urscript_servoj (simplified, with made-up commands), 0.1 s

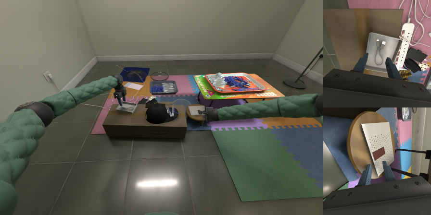R joints 85 50 -127 90 11 -32 14, 896 -405 156, 74 0 -67, 67 -1 74, 32. L joints 72 32 -82 62 77 -82 -77, 976 281 246, 0 0 -100, 95 -30 0, 51. Torso joints 136. Camera 145 -5 903, 75 -4 -66, -5 -100 0
right: servoj([1.4889, 0.8680, -2.2217, 1.5782, 0.1992, -0.5625, 0.2447])
right: rq_move(181)
left: servoj([1.2584, 0.5573, -1.4244, 1.0861, 1.3410, -1.4240, -1.3466])
left: rq_move(138)
set_torso([0.136])

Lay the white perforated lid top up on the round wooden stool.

right: servoj([1.4905, 0.9255, -2.1911, 1.6612, 0.2515, -0.5988, 0.1620])
right: rq_move(176)
left: servoj([1.2844, 0.6285, -1.4182, 1.1745, 1.3586, -1.4602, -1.3335])
left: rq_move(124)
